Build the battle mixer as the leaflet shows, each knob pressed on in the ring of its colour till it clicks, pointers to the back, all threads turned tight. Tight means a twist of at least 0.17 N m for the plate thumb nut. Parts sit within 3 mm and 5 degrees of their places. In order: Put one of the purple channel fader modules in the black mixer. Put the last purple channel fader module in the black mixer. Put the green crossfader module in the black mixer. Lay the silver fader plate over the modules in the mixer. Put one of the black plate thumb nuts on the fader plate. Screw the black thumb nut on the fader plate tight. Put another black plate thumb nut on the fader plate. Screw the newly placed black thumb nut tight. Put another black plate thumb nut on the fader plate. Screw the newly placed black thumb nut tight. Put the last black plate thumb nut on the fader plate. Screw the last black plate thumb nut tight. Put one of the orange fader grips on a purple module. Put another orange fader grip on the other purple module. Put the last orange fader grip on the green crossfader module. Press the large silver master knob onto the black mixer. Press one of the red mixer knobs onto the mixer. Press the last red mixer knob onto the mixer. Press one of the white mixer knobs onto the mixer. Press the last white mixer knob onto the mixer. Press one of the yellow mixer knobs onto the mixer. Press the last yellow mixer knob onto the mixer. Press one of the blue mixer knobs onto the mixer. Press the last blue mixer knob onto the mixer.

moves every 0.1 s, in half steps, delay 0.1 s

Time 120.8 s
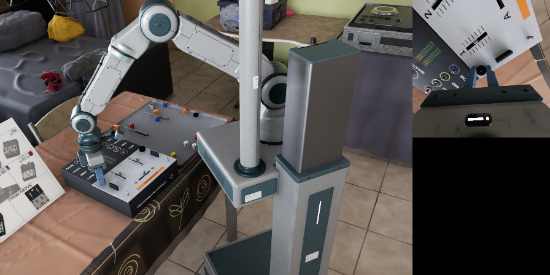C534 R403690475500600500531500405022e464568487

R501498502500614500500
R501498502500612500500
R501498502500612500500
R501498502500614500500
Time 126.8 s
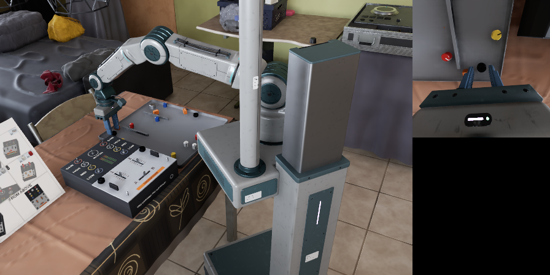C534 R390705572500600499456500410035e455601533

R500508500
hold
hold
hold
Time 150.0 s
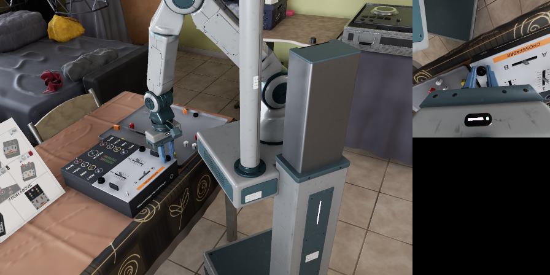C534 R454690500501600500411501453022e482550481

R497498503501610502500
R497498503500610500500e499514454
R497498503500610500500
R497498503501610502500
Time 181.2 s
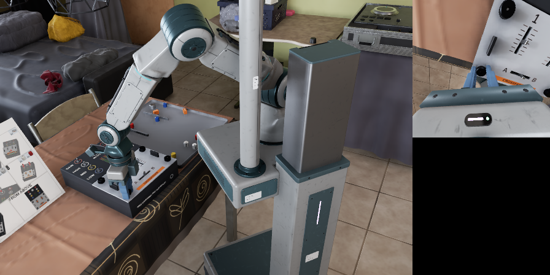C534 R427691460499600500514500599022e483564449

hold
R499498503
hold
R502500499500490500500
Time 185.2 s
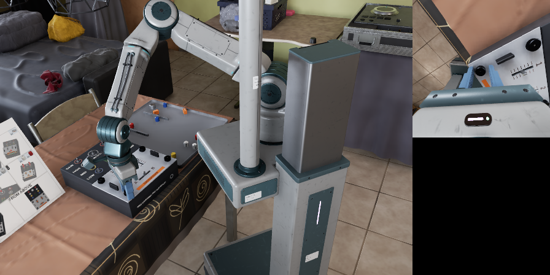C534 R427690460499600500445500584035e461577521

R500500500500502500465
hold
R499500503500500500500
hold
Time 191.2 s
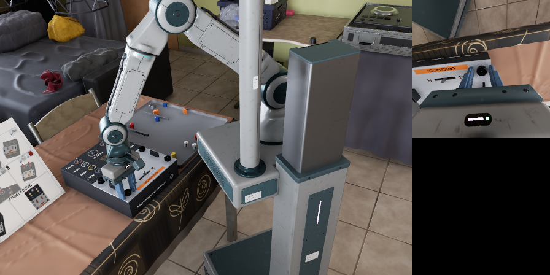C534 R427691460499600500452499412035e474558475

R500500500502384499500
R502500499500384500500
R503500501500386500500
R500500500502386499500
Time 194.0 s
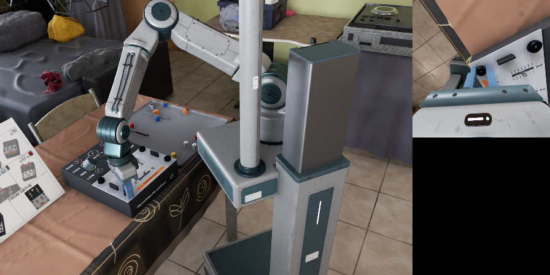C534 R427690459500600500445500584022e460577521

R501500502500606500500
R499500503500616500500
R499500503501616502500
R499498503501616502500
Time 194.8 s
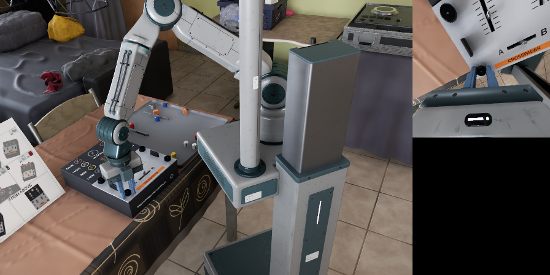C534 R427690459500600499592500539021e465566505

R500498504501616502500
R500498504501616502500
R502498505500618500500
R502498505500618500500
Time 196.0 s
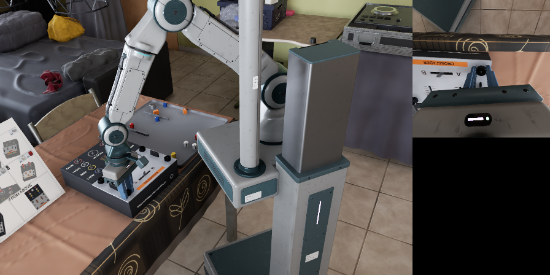C534 R427691460499600500448500414022e473558479

R502498504498616501500
R501498502500618500500
R501498502500618500500
R501498502500618500500
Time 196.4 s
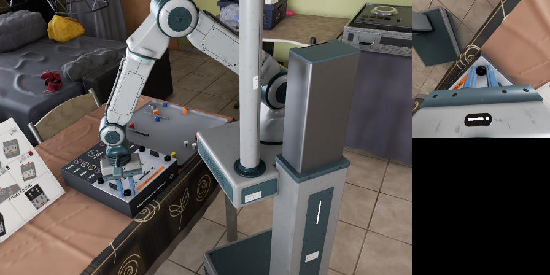C534 R427691460500600500401500484022e475559470

R500498500498616501500
R499498498498616501500
R498498501500616500500
R498500501500616500500
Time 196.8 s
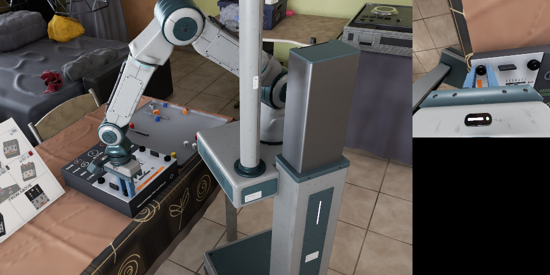C534 R427691460500600499425501566023e479560461

R498500501501616502500
R499500503500616500500
R499500503500590500500
R499500503500544500500
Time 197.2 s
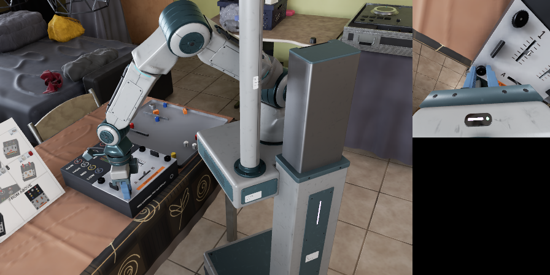C534 R427691460500600499499501600023e482563452

hold
hold
R501500502500500500510
R501500502500500500506
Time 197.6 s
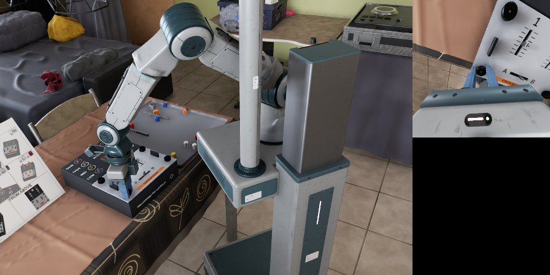C534 R427691460500600499510501599023e483564450

R501500502
hold
R500498500
R502486499
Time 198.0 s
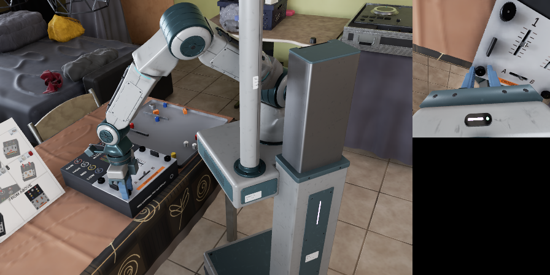C534 R427691460500600499511501599028e483564450

R500472504500498500500
R495462522500486500500
R488462545502470499500e506482517
R476476579502450499500e483490536
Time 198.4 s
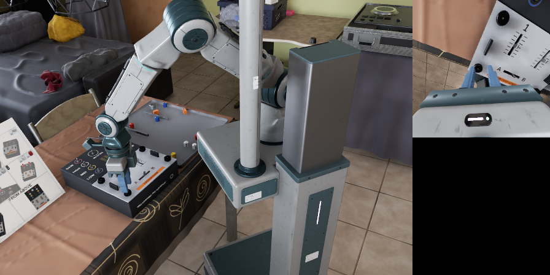C534 R426684463500600500503500600028e485561452

R469496602500432500500e458494567
R464506619500422500500
R466506623501420502500
R465504621501418502500
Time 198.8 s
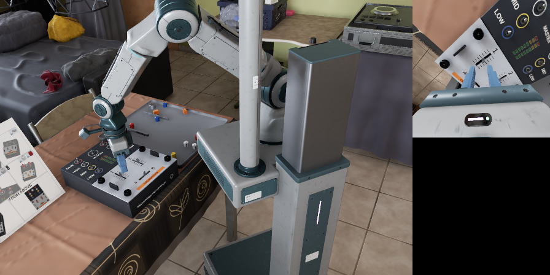C534 R420683486500600500453500588028e477559465

R463504622500418500500
R463504622502418499500
R465504621502418499500
R465504621500418500500
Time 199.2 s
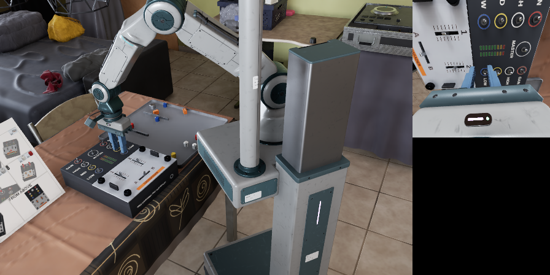C534 R411684516500600500407500537028e467562492

R464506624500420500500
R464506624501420502500
R465506621501418502500
R465510621500418500500
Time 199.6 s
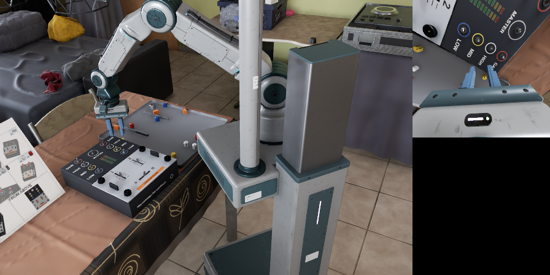C534 R404686540500600500401500484028e464567509

R464518619500420500500
R465530617500422500500
R466542610503426501500
R470548597503434501500
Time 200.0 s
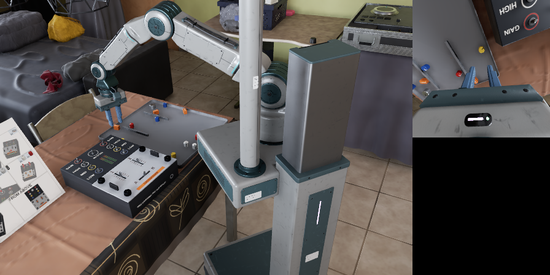C534 R396691566500600499428500431028e462581530

R475546581501444502500
R482536557501460502500
R489522534500476500500
R493508514500490500500
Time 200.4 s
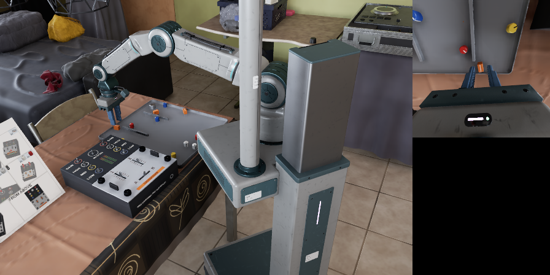C534 R392700582500600500457500410028e460599543

hold
R500500500501500502500
hold
hold
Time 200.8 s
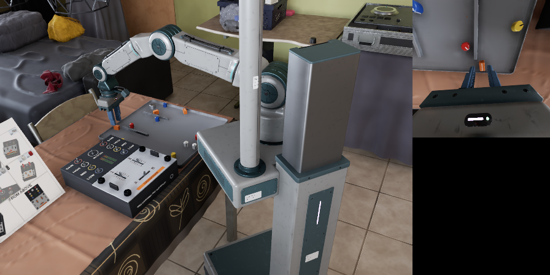C534 R391700583499600500460499408028e460602544

hold
R499512498500498500497
R498526496500496500500
R498534496
R499530498
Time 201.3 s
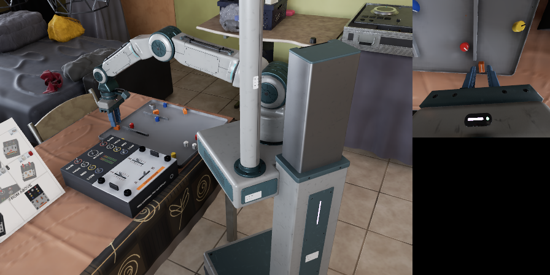C534 R391703582499600500461499408025e460604545

R500518500
hold
hold
hold
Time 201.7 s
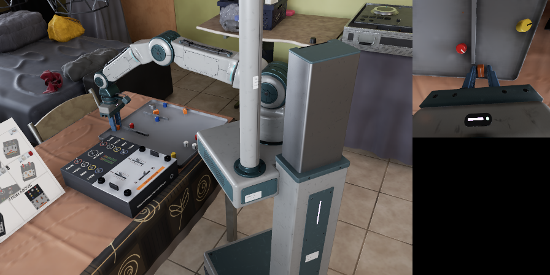C534 R391707582499600500461499408025e459607545

R502500499500500500475
hold
R500500500
hold
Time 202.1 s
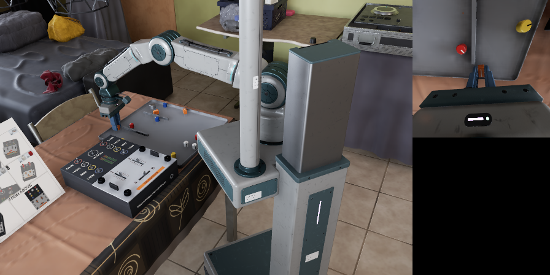C534 R391707582499600500461499408013e459607545

R500492500
R502480499
R507464490500496500500
R514450474500486500500
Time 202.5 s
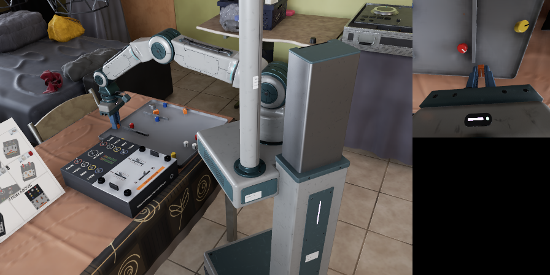C534 R391705582499600500462499408014e460606545

R525444449499474498500
R536448424499464498500
R543456406500456500500e523398454
R547460400502452499500
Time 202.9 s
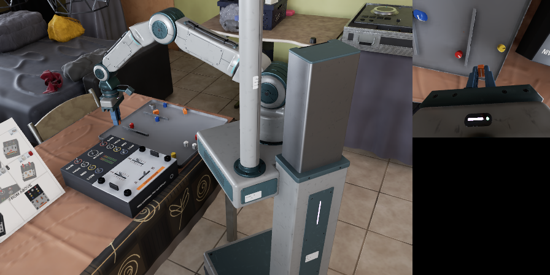C534 R398692566499600500488500401014e464582537

R547466400501452497500
R547474400499450498500
R548482397499450498500
R549486394499450498500
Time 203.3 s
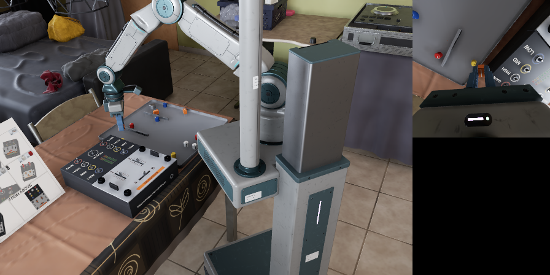C534 R408686544500600500525500403014e470566528

R549488394500450500500
R550490396500450500500
R548490397499450498500
R547490395499450498500
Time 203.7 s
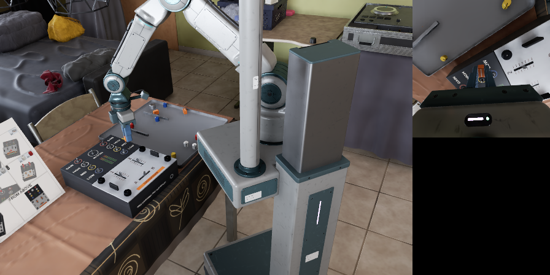C534 R418684523499600500556501417014e474559521

R544490403500454500500
R540492418500460500500
R527498439500470500500
R517506464499482498500
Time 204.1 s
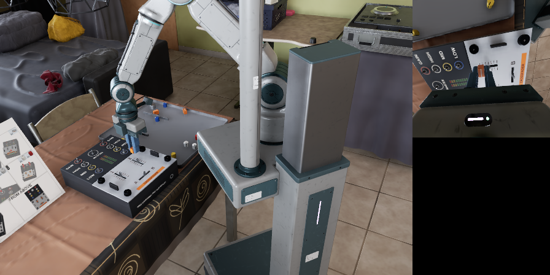C534 R427682502499600501581501442014e478552512

R508510483499492498500
hold
hold
hold
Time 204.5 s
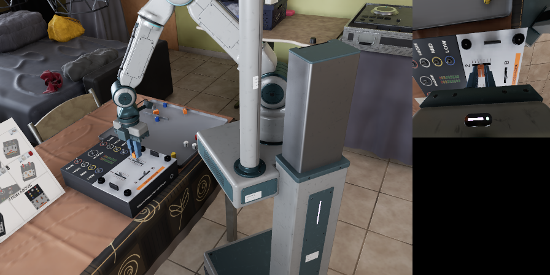C534 R428684500500600500583500445014e478553511

hold
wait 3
R503508501
R503516503
R501520502
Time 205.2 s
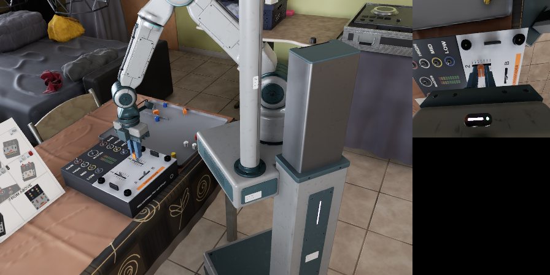C534 R428685500500600500583500445014e477553511

R500518500
R500516500
R500516500
hold
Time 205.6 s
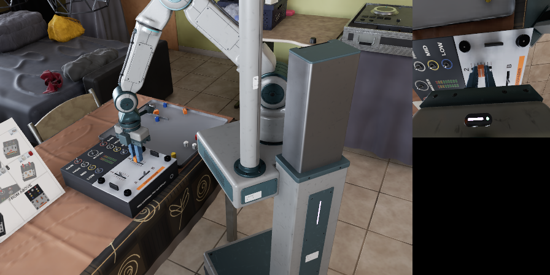C534 R428689501500600500583500445014e475555511

hold
hold
R501502502500498500511
hold
R500502500
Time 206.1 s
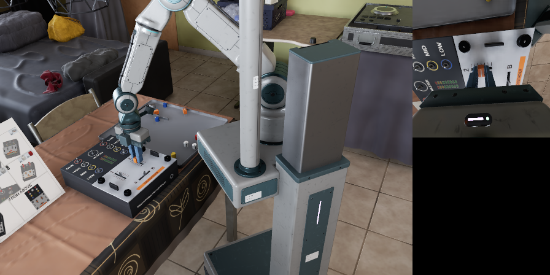C534 R428689501500600500584500445022e474556511

hold
R500492500
R500480500
R501466508500502500500
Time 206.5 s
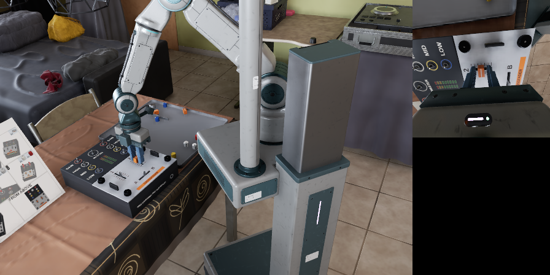C534 R428689501500600500584500445025e475555511

R502456523500504500500
R501466550500506500500
R501492581500508500500
R501514605500510500500
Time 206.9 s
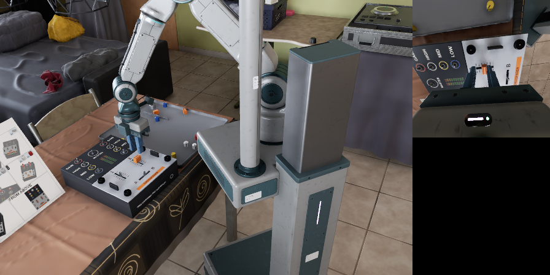C534 R428681506500600501582501443025e480551515

R501522618500512500500
R501522623500514500500
R501522623500514500500
R502522620500512500500
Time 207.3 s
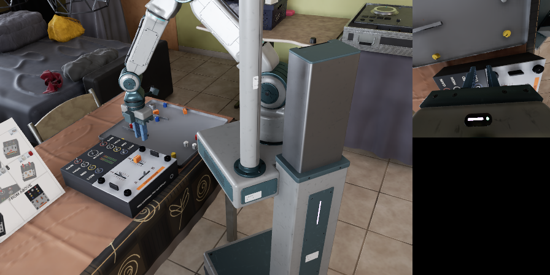C534 R428685531500600500577500436025e481555528

R500522621500512500500
R501522623500514500500
R501522623500514500500
R500522621501512502500e505542555
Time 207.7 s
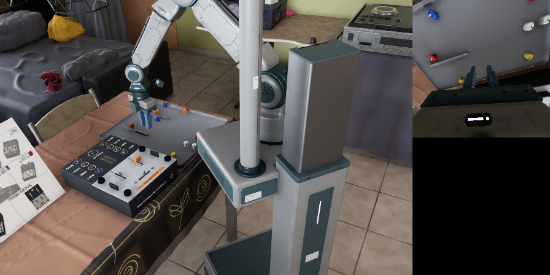C534 R429691561500600500569500428025e483565547

R502522620501512502500
R502522620502512499500
R500522621502514499500
R499520615501512502500
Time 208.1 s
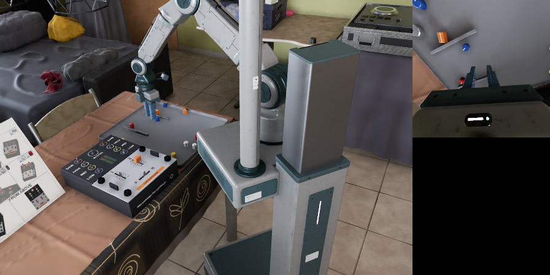C534 R429695584500600500563500422025e484573556

R501518603501510502500
R500514581500508500500
R498510554500506500500
R500506529503504501500
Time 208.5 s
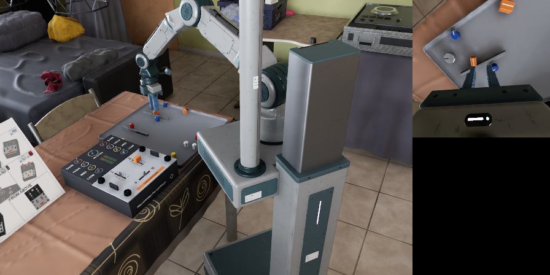C534 R429699607500600499556499417025e486586566

R500502511
hold
R500498500500500500500
hold
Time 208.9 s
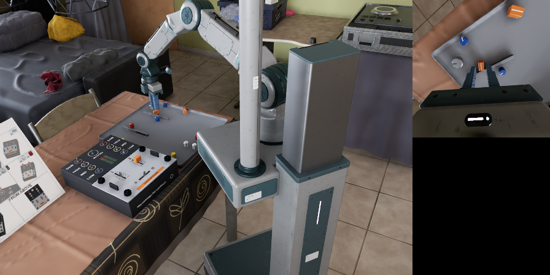C534 R429700610500600500555500416025e486588567

hold
hold
R500510500
R500522500
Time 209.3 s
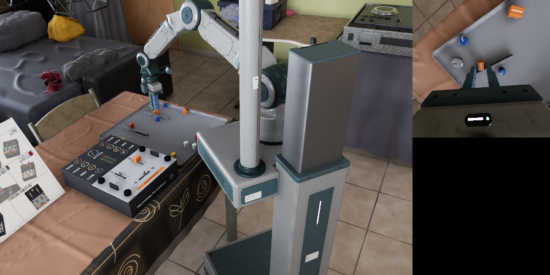C534 R429700610500600500555500416025e486588567

R500526500498502501500
R500524500
hold
R500504500
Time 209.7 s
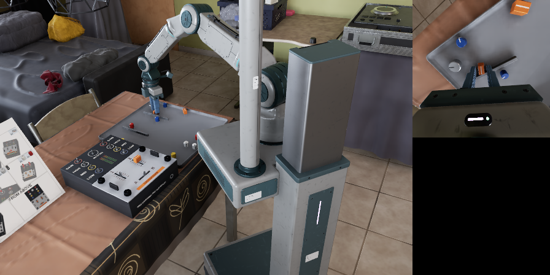C534 R429705610499600499554500416025e485592568

hold
hold
R500500500500500500476
hold
hold
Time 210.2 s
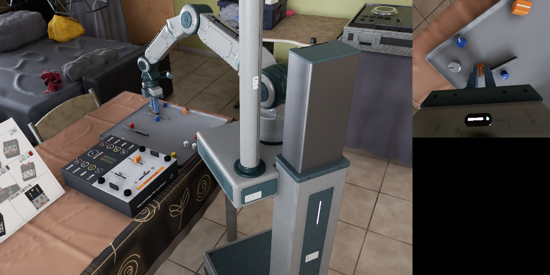C534 R429705610499600499554500416013e485592568

hold
R500492500
R500478500
R500466485
R497456460500496500500
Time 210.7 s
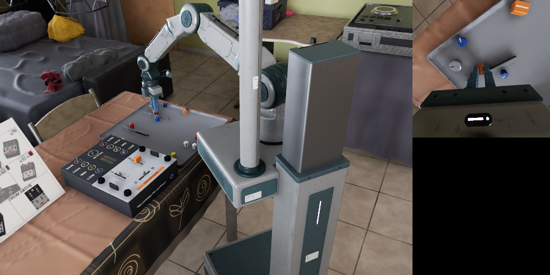C534 R429703611499600499554500416013e485591568

R494458428500492500500
R491468399500492500500
R489476384500490500500
R489478380499488498500
